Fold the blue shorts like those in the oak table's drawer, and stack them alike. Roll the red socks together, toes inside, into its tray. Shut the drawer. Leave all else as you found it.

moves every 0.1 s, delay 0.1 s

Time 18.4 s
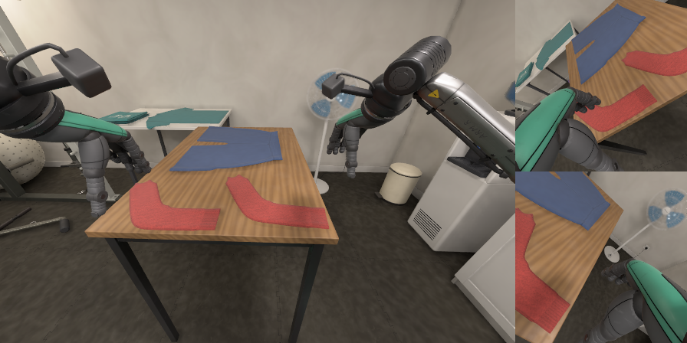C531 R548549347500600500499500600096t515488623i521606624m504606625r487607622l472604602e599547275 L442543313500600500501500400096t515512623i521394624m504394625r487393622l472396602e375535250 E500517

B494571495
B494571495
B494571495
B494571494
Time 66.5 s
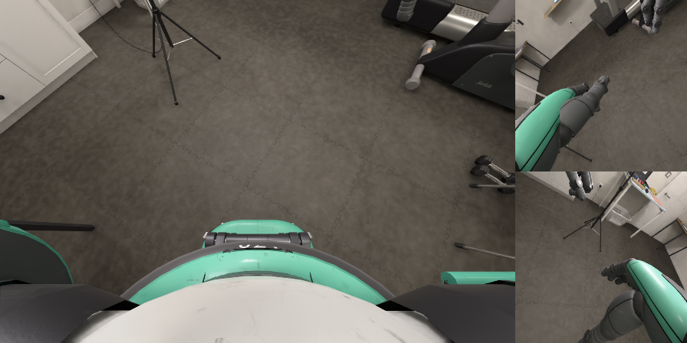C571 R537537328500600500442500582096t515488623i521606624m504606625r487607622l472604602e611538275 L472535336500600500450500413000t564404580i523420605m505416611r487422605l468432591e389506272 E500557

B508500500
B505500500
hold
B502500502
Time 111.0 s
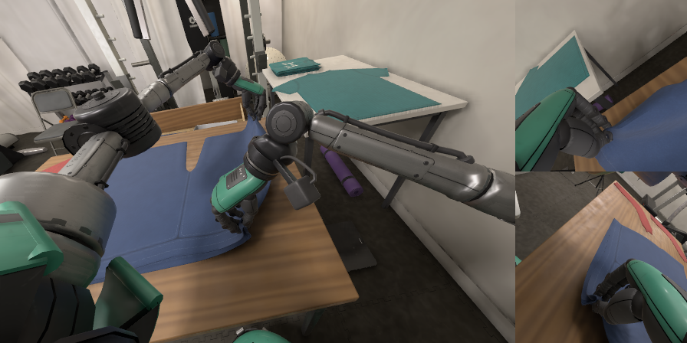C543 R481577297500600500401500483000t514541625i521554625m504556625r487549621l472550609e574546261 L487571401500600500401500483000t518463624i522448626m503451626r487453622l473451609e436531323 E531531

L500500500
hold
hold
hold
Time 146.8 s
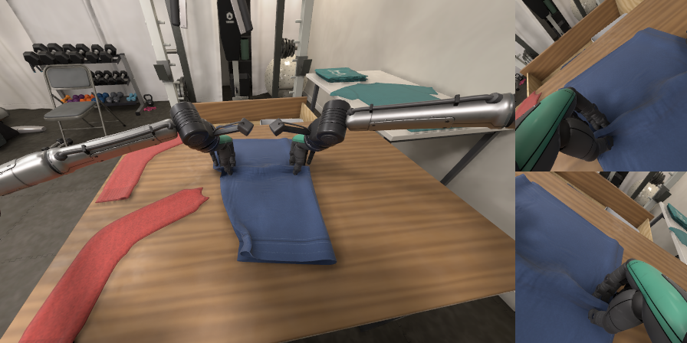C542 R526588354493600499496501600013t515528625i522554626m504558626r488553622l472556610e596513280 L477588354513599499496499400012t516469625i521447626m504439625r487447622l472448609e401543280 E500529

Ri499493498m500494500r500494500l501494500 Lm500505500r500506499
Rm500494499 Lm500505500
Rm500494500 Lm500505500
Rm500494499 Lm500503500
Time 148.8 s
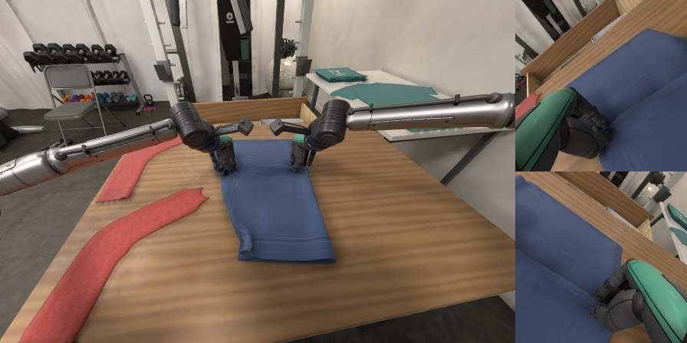C542 R526588354494600499496501600001t515533624i521549625m504550626r488547622l473549610e596513280 L477588354513599498496499400000t518464624i522448626m505448625r489453621l472451609e401543280 E500529

R500495501 L500496500t503459477r500503498
R500490501t506544476 L500491500m500511494
R500487500 L500488500
R501486500 L499486500
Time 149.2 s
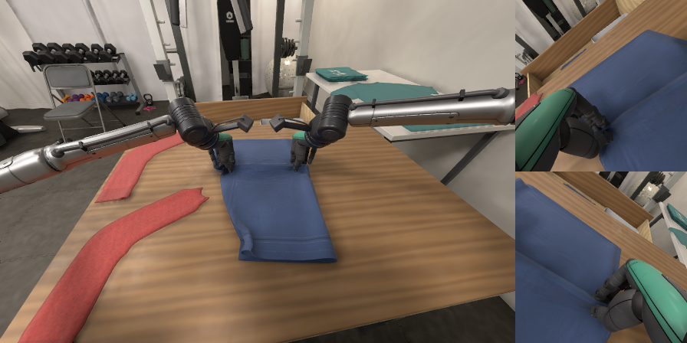C543 R526584353494600498496501600001t514534624i521549625m504550626r488547622l473549610e596512279 L477584353513599498496498400000t518464624i521448626m502449625r488454620l472451609e401542280 E500529

R500487499 L499486500
R500486500e500493497 L500486500
R500487500499500500500e499494498 L500487500
R500487500e501495497 L500487500
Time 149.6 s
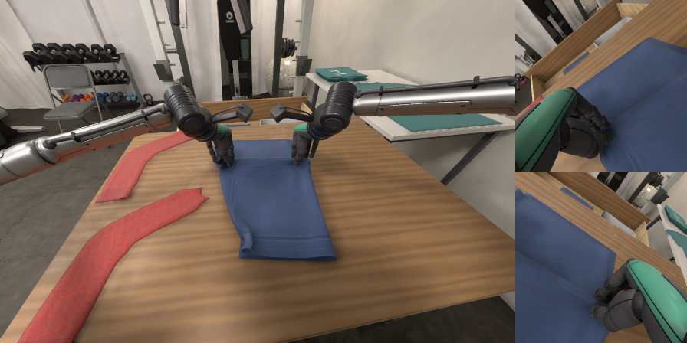C543 R526579353493600498496502600001t514534624i521549625m504550626r488547622l473549610e596509277 L477579353513599498496498400000t518463624i521448626m502449625r488454620l472451609e401540280 E500529

R500488499e501495497 L500488500
R500489500 L500489500
R500493499 L500493499
hold
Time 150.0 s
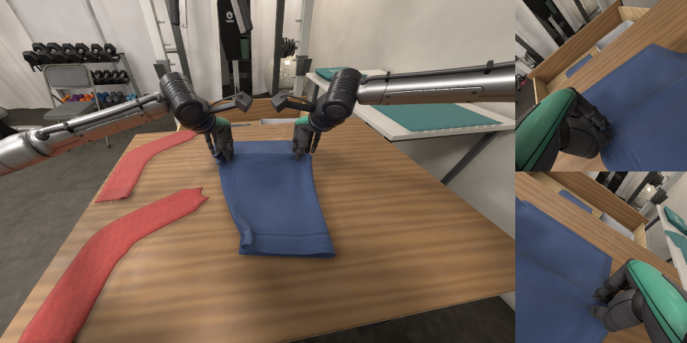C543 R526576353494600498496502600001t514534624i521549625m504550626r488547622l473549610e596508277 L477575353513599498496498400000t518463624i521448626m502449625r488454620l472451609e401538280 E500529

hold
hold
R500499500
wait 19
R500496500 L500496500
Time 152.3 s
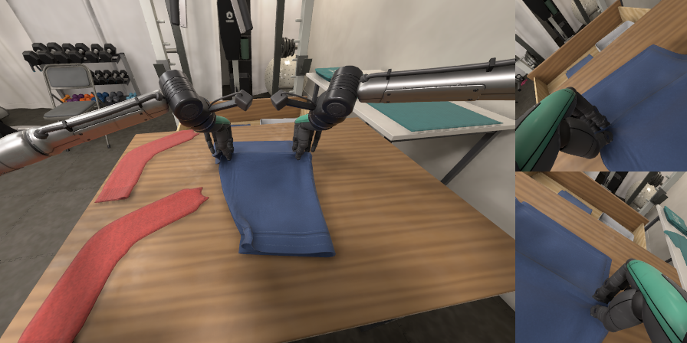C543 R526575353494600498496502600001t514534624i521549625m504550626r488547622l473549610e596508277 L477575353513599498496498400000t518463624i521448626m502449625r488454620l472451609e401538280 E500529

R500492500 L500492500
R500488500 L500488500
R500485499 L500485499
R500484499 L500483499
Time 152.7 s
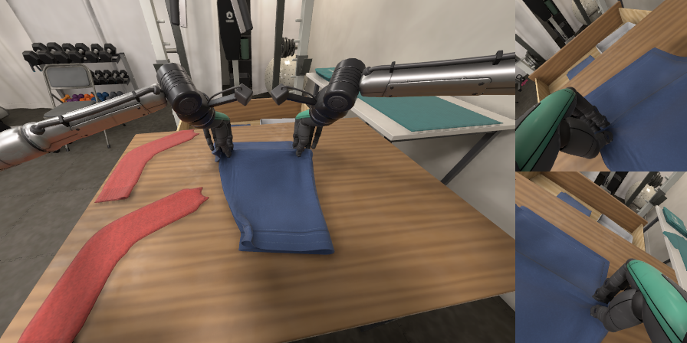C543 R526571353494600498497502600001t514534624i521549625m504550626r488547622l473549610e597507276 L477570353513599498496499400000t518463624i521448626m502449625r488454620l472451609e402537280 E500529

R500483499 L499483500
R500483499 L499483500
R500482500e500493496 L500482500
R500482500e499492496 L500483499
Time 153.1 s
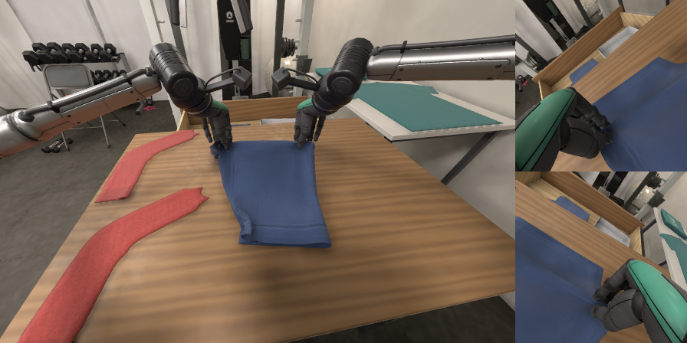C543 R526565353494600498497502600001t514534624i521549625m504550626r488547622l473549610e597505275 L477564353513599498496498400000t518463624i521448626m502449625r488454620l472451609e402535281 E500529

R500483499e500493496 L500483499e502490501
R500483499500500501500e500495497 L499483500
R500483500 L499483500
R500487500 L500488499
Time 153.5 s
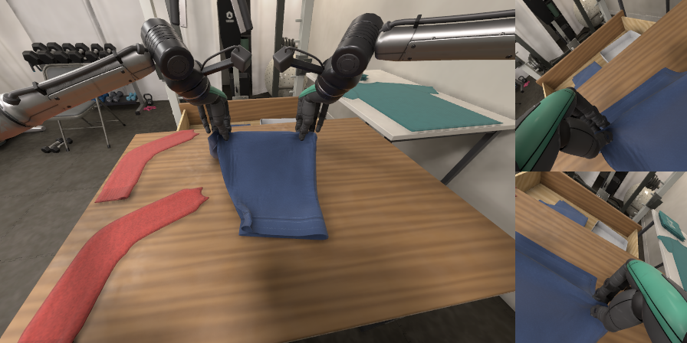C543 R526558353493600498497502600001t514534624i521549625m504550626r488547622l473549610e596502274 L477558353513599498496498400000t518463624i521448626m502449625r488454620l472451609e403531281 E500529

R500489500 L500489500
L500494500
hold
hold
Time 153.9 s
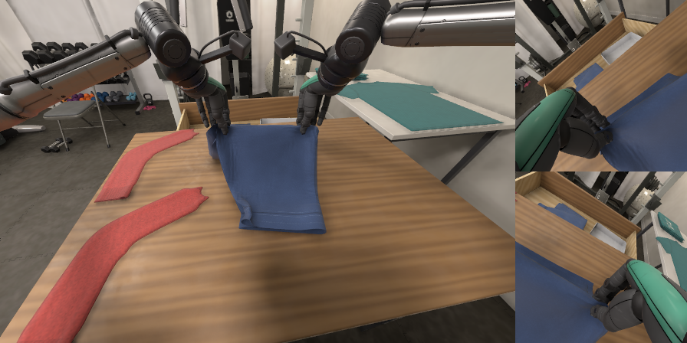C543 R526555353493600498497502600001t514534624i521549625m504550626r488547622l473549610e596502273 L477555353513599498496498400000t518463624i521448626m502449625r488454620l472451609e404530282 E500529

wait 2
R500499499
hold
R500497499 L500498499
R500495498 L500495498
R500491497 L500491496
R500487495 L500487495
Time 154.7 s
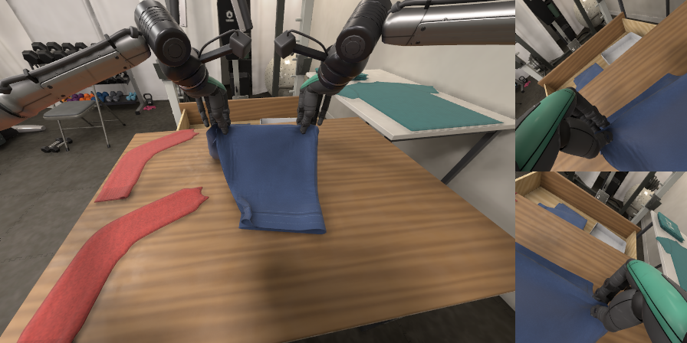C543 R526554353493600498497502600001t514534624i521549625m504550626r488547622l473549610e597501273 L477553353513599498496498400000t518463624i521448626m502449625r488454620l472451609e404530281 E500529

R500483493 L499484494
R500481492 L500481492500500501500
R500480492 L500480491
R500479491e501491493 L500479491i496528485
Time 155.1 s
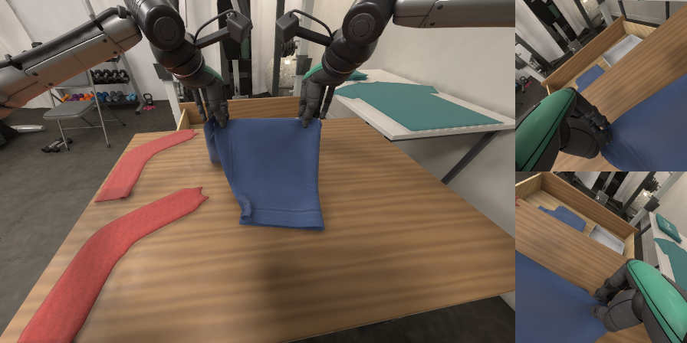C543 R526548350493600498497502600001t514534624i521549625m504550626r488547622l473549610e597500271 L477547350512599498496499400000t518463624i521448626m502449625r488454620l472451609e404527281 E500529

R500478491 L499479491
R500478490 L499478491
R500479490 L500479491
R500479491 L500479491e500489498
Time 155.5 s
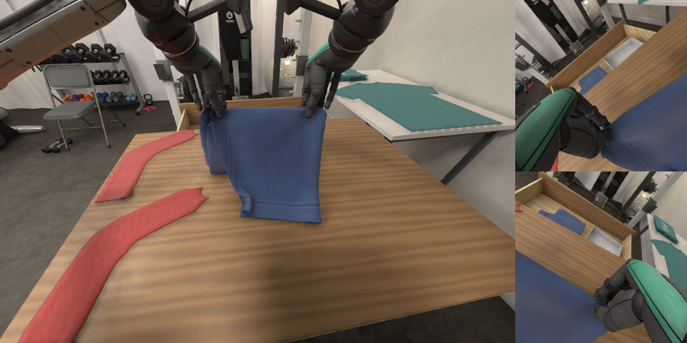C543 R526540347493600498497502600001t514534624i521549625m504550626r488547622l473549610e598497269 L477539347512599498496499400000t518464624i522448626m502449625r488454620l472451609e404524281 E500529

R500479491500499500500 L500479491e499488497
R500479490 L499479490
R499479489 L499479490
R499479489e499491493 L500479490
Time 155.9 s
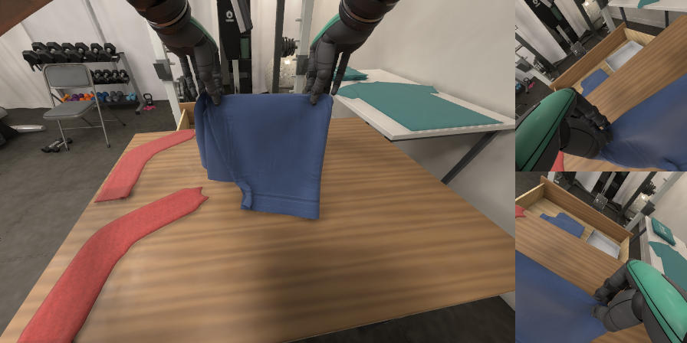C543 R526531343493600498496502600001t514534624i521549625m504550626r488547622l473549610e598495266 L477531343512599498496499400000t518464624i522448626m502449625r488454620l472451609e404519280 E500529

R500479490 L500479490
R500480489 L500480489
R500480489 L500480489
R500479489 L500480489
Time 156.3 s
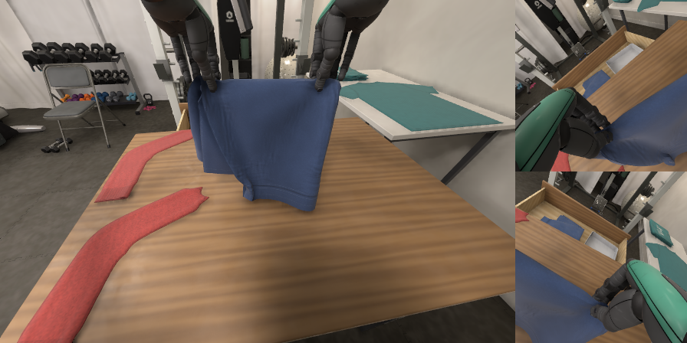C543 R526523339493600498496502600001t514534624i521549625m504550626r488547622l473549610e598492264 L477523339512599498496499400000t518464624i522448626m502449625r488454620l472451609e405516280 E500529

R500479489 L500479489
R500480489e500499499 L499480489
R500482490e500501501 L499482490
R500484491 L500484491
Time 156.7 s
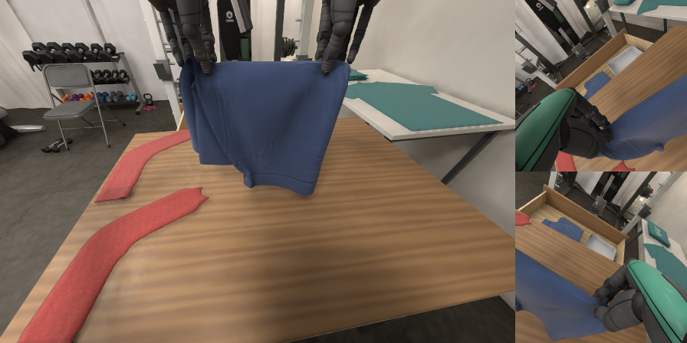C543 R526515335493600498496501600001t514534624i521549625m504550626r488547622l473549610e598491263 L477515335513599498496499400000t518464624i522448626m502449625r488454620l472451609e406512279 E500529

R500487492 L500487493
R500489494 L500489494
R500493496 L499493496
hold
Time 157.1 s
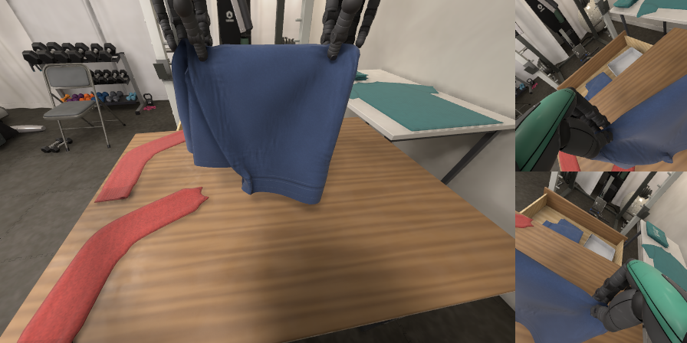C543 R526511332493600498497502600001t514534624i521549625m504550626r488547622l473549610e598490262 L477510332512599498496499400000t518464624i522448626m502449625r488454620l472451609e407510279 E500529

hold
hold
L500499499
hold
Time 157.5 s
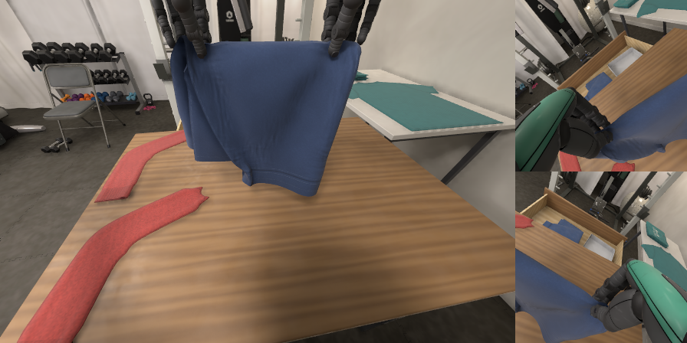C543 R526510332493600498497502600001t514534624i521549625m504550626r488547622l473549610e598490262 L477510332513599498496498400000t518464624i522448626m502449625r488454620l472451609e407510279 E500529

hold
hold
hold
hold
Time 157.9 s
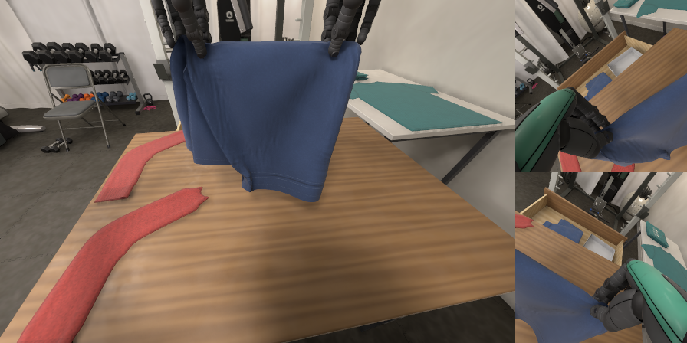C543 R526510332493600498497502600001t514534624i521549625m504550626r488547622l473549610e598490262 L477510332513599498496498400000t518464624i522448626m502449625r488454620l472451609e407510279 E500529

hold
hold
hold
hold
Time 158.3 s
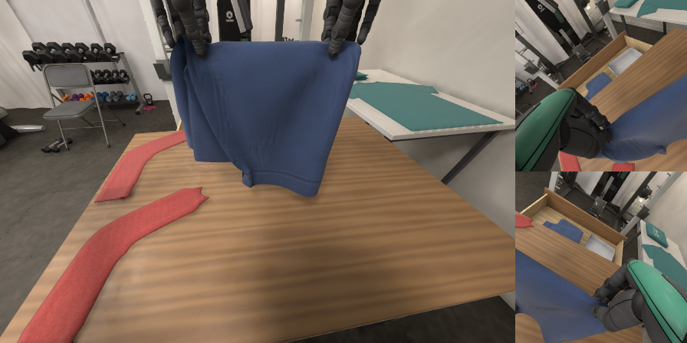C543 R526510332493600498497502600001t514534624i521549625m504550626r488547622l473549610e598490262 L477510332513599498496498400000t518464624i522448626m502449625r488454620l472451609e407510279 E500529

hold
hold
hold
hold
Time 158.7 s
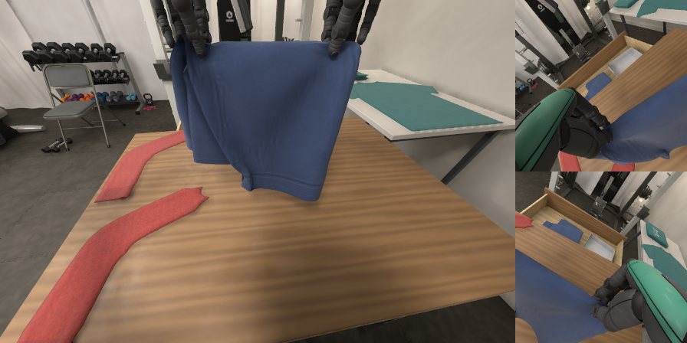C543 R526510332493600498497502600001t514534624i521549625m504550626r488547622l473549610e598490262 L477510332513599498496498400000t518464624i522448626m502449625r488454620l472451609e407510279 E500529

hold
hold
hold
hold
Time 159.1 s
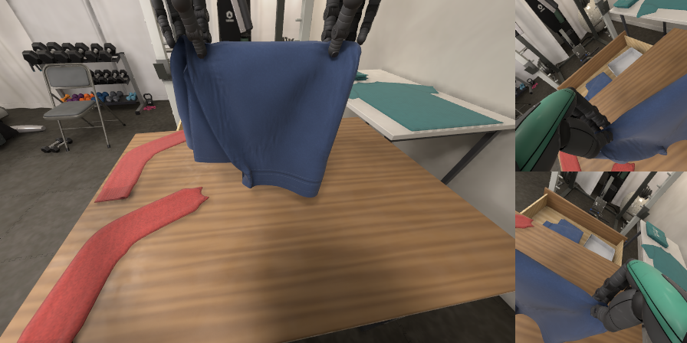C543 R526510332493600498497502600001t514534624i521549625m504550626r488547622l473549610e598490262 L477510332513599498496498400000t518464624i522448626m502449625r488454620l472451609e407510279 E500529

hold
hold
hold
hold
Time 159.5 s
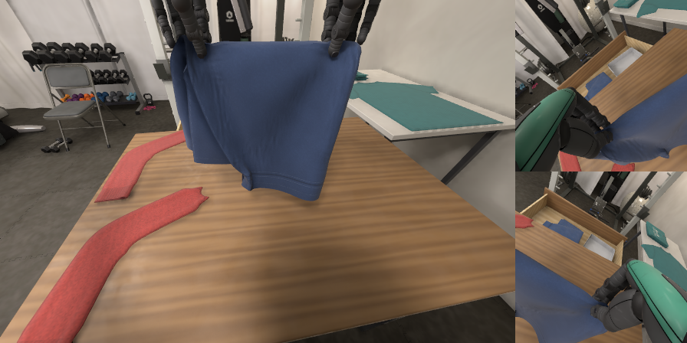C543 R526510332493600498497502600001t514534624i521549625m504550626r488547622l473549610e598490262 L477510332513599498496498400000t518464624i522448626m502449625r488454620l472451609e407510279 E500529

hold
hold
hold
hold
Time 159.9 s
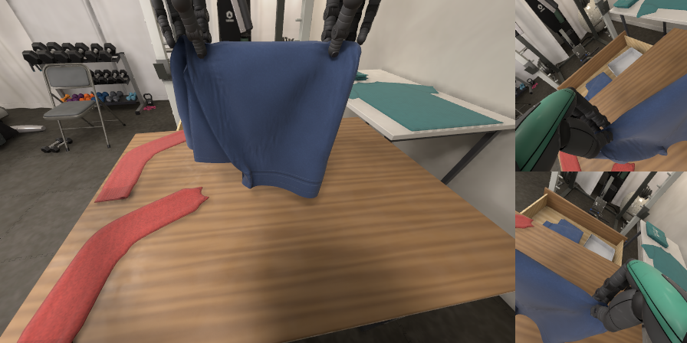C543 R526510332493600498497502600001t514534624i521549625m504550626r488547622l473549610e598490262 L477510332513599498496498400000t518464624i522448626m502449625r488454620l472451609e407510279 E500529

B499502499
B496507497
B492513494
B488519492
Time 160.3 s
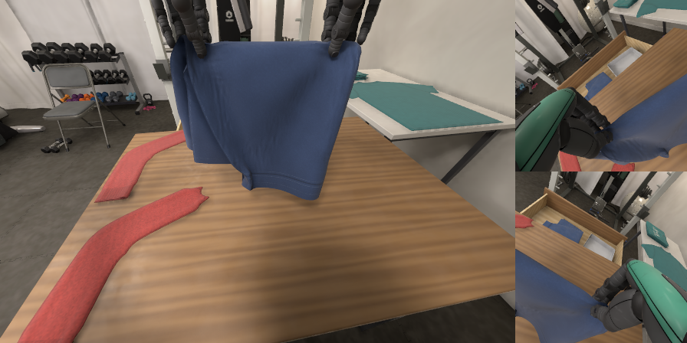C543 R526511332493600498497502600001t514534624i521549625m504550626r488547622l473549610e597490261 L477510332512599498496498400000t518464624i522448626m502449625r488454620l472451609e406510278 E500529

B484525490
B481530487
B479535485
B477539483
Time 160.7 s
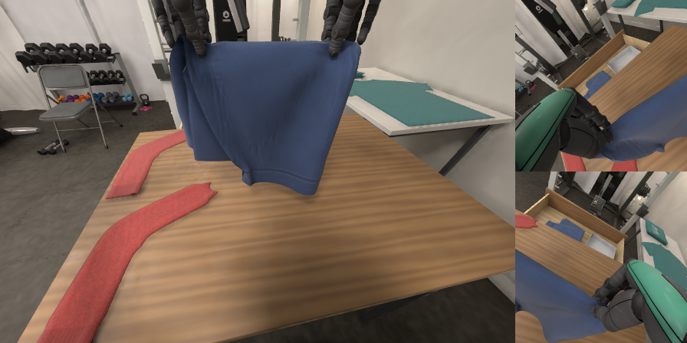C543 R526510332493600498497502600001t514534624i521549625m504550626r488547622l473549610e596490260 L477510332512599498496498400000t518464624i522448626m502449625r488454620l472451609e405510278 E500529

B475543482
B472546480
B471548479
B469550478
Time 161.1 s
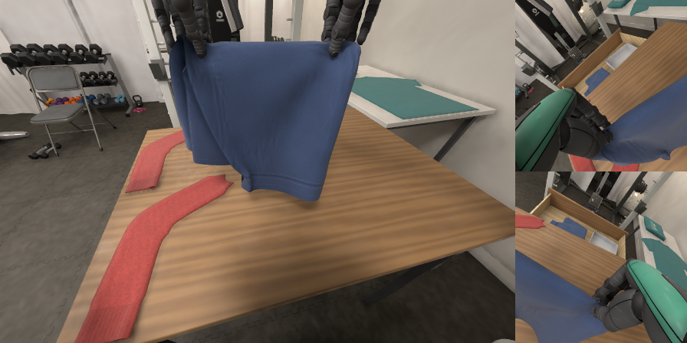C543 R526510332493600498497502600001t514534624i521549625m504550626r488547622l473549610e596490259 L477510332512599498496498400000t518464624i522448626m502449625r488454620l472451609e405510278 E500529

B469552478
Rt507543477 B468553477
Rm501486492 B469553477
B469552478
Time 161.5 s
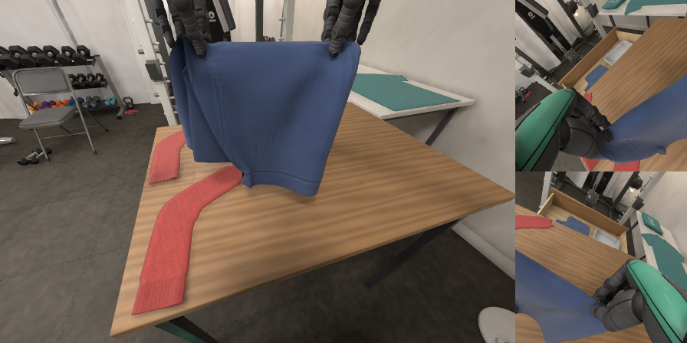C543 R526510332493600498497502600001t514534624i521549625m504550626r488547622l473549610e598490262 L477510332513599498496498400000t518464624i522448626m502449625r488454620l472451609e407510279 E500529

B470550479
B471548479
B473545480
B475542482
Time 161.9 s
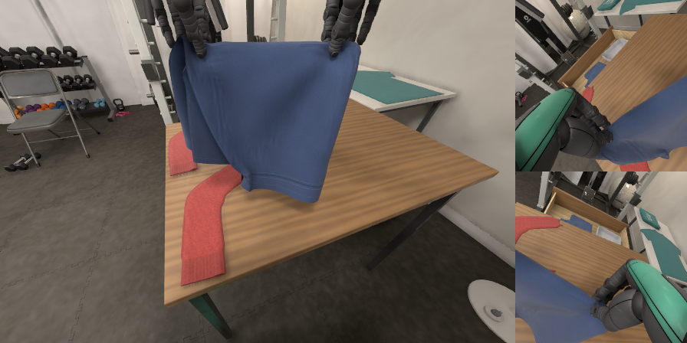C543 R526510332493600498497501600001t514534624i521549625m505550626r488547622l473549610e596490260 L477510332513599498496499400000t518463624i522448626m502449625r488454620l472451609e405510278 E500529

B477538484
B480534486
B482529488
B486523490
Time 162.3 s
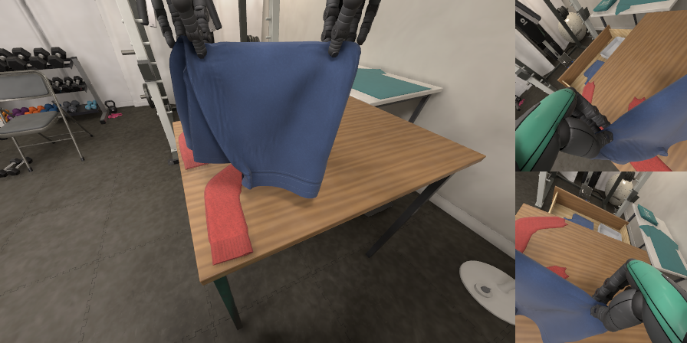C543 R526510332493600498496501600001t514534624i521549625m505551626r488547622l473549610e597490261 L477510332513599498496499400000t518463624i522448626m502449625r488454620l472451609e406510279 E500529

B489517492
B493512495
B496506497
B498504497
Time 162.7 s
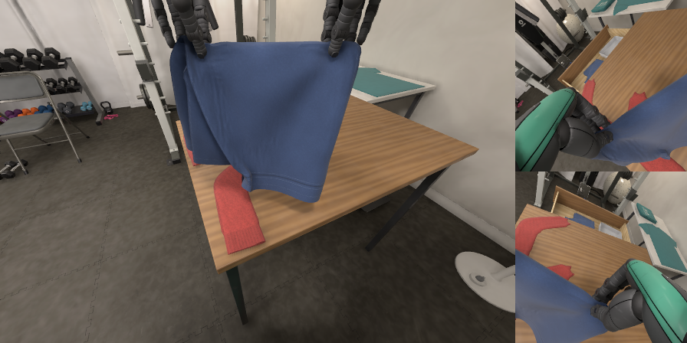C543 R526510332493600498497501600001t514534624i521549625m505551626r488547622l473549610e598490262 L477510332513599498496499400000t518463624i522448626m502449625r488454620l472451609e407510279 E500529

B499508493
B498516486
B497525478
B495533472
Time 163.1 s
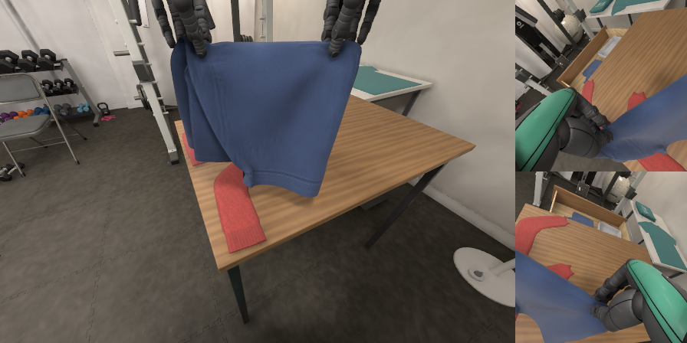C543 R526511332493600498497502600001t514534624i521549625m505551626r488547622l473549610e597490262 L477510332512599498496498400000t518463624i522448626m502449625r488454620l472451609e406510279 E500529

B495540466
B494546461
Lt503459477 B494551456
B493555452
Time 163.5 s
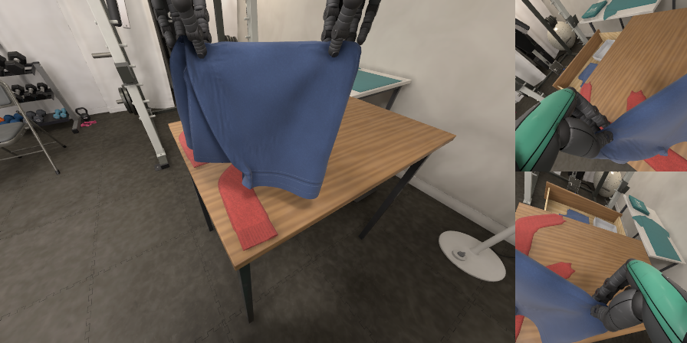C543 R526510332493600498496502600001t514534624i521549625m505551626r488547622l473549610e596490260 L477510332512599498496498400000t518463624i522448626m502449625r488454620l472451609e405510280 E500529

B494559449
B493562446
B493564445
B493564445
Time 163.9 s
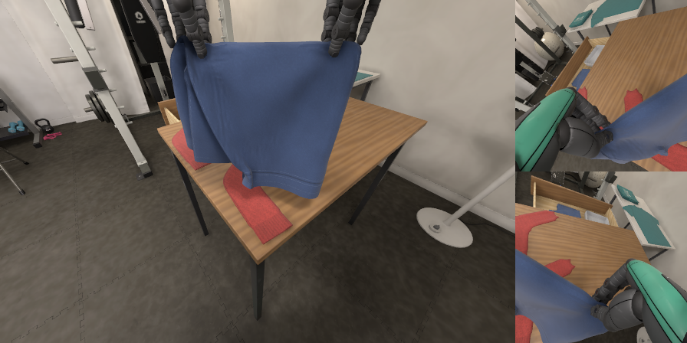C543 R526510332493600498496502600001t514534624i521549625m505551626r488547622l473549610e596490260 L477510332512599498496498400000t518463624i522448626m502449625r488455620l472451609e405510280 E500529

B494563446
B494561446
B493558449
B493555452
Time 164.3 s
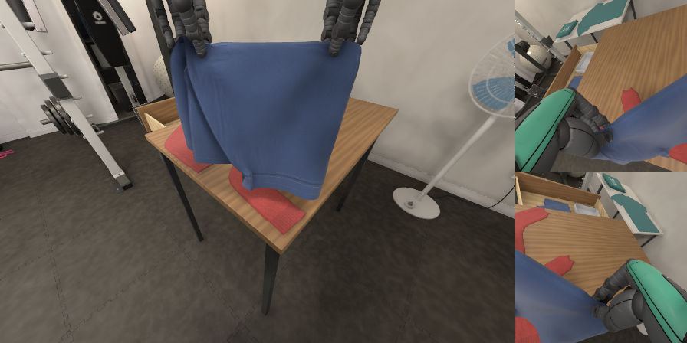C543 R526510332493600498496502600001t514534624i521549625m505551626r488547622l473549610e596490260 L477510332513599498496498400000t518463624i522448626m502449625r488455620l472451609e405510280 E500529

B494550457
B495544462
B495537468
B496530473
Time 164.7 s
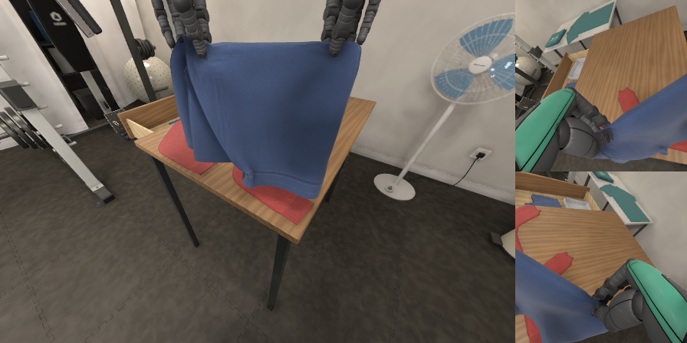C543 R526510332493600498496501600001t514534624i521549625m505551627r488547622l473549610e597490261 L477510332513599498496499400000t518463624i522448626m502449625r488455620l472451609e406510280 E500529

B497523480
B498515487
hold
B500505496
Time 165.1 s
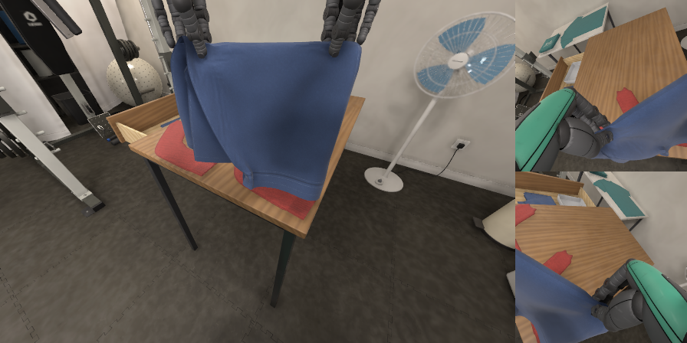C543 R526510332493600498496502600001t514534624i521549625m505551627r488547622l473549610e598490262 L477510332513599498496498400000t518463624i522448626m502449625r488455620l472451609e407510279 E500529

B502510495
B505519489
B508528485
B510536480
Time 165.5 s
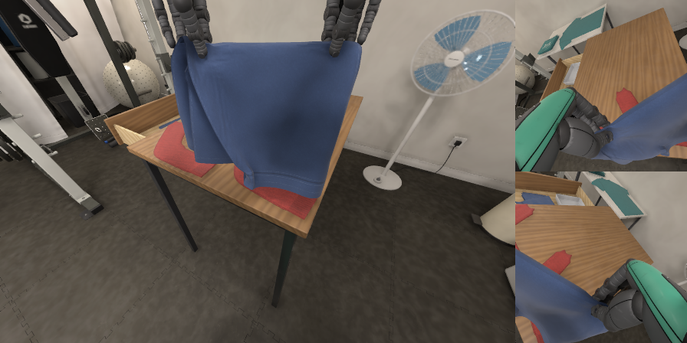C543 R526510332493600498497501600001t513534624i521549625m505551627r488547622l473549610e596490262 L477510332512599498496499400000t518463624i522448626m502449625r488455620l472451609e405510280 E500529

B511544476
B513550472
B515556468
B517561465
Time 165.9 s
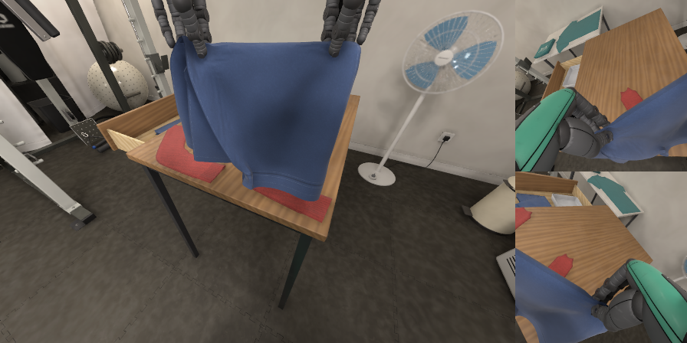C543 R526510332493600498496501600001t513534624i521549625m505551627r488547622l473549610e597490262 L477510332512599498496499400000t518463624i522448626m502449625r488455620l472451609e406510279 E500529

B519565463
B520569461
B521571460
B521573459
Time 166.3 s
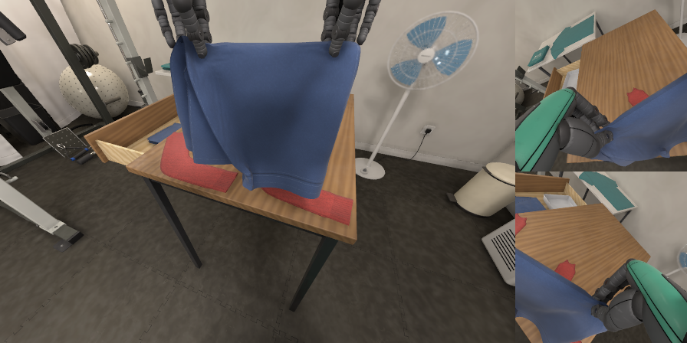C543 R526510332493600498496502600001t513535624i521549625m505551627r488547622l473549610e598490262 L477510332512599498496498400000t518463624i522448626m502449625r488455620l472451609e407510279 E500529

B521573459
B520572459
Lm503511494 B520571460
B519568461
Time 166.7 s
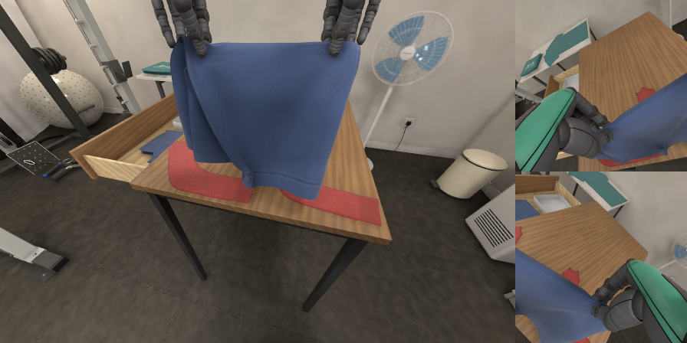C543 R526510332493600498496502600001t513535624i521549625m505551627r488547622l473549610e598490262 L477510332513599498496498400000t518463624i522448626m503449625r488455620l472451609e407510279 E500529

B519565463
B517560466
B515555469
B513549472
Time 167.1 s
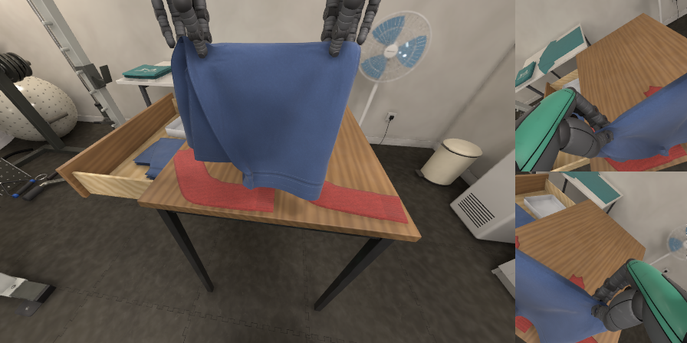C543 R526510332493600498496502600001t513535624i521549625m505551627r488547622l473549610e596490262 L477510332513599498496498400000t519463624i522448626m506448625r488455620l472451609e405510280 E500529

B511542476
B509534481
B507526485
B505518490
